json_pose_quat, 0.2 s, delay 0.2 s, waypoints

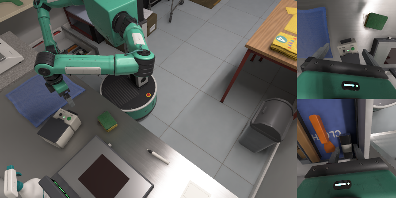R 456 -243 37, -1 0 -100, -22 98 0, 46. L 575 422 495, 0 0 -100, 0 100 0, 110. Base. Camera 609 1068 1229, -35 -44 -83, -77 64 -1
{"right": {"position": [0.456, -0.243, 0.037], "rotation": [0.003, 0.108, -0.994, 0.002], "gripper": 0.046}, "left": {"position": [0.575, 0.422, 0.495], "rotation": [0.001, 0.000, -1.000, 0.000], "gripper": 0.110}, "base": [0.000, 0.000, 0.000]}

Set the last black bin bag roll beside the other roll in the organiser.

{"right": {"position": [0.456, -0.242, 0.029], "rotation": [0.002, 0.108, -0.994, 0.001]}, "left": {"rotation": [0.000, 0.000, -1.000, 0.000]}}
